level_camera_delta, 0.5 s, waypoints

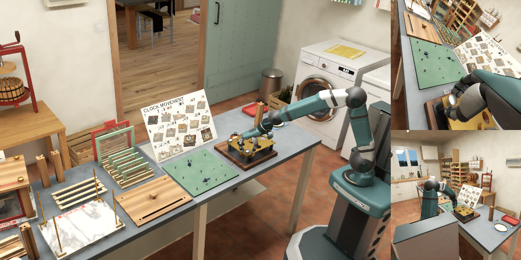R 302 1078 1544, -1 100 -3, -95 0 31, 33, tips 15 23 124, 22 70 126, 4 71 126. Base. Camera 1186, 2 53 85, 100 -3 0

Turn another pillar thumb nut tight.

R488500524501498500499t500500500m499500500 B500500500
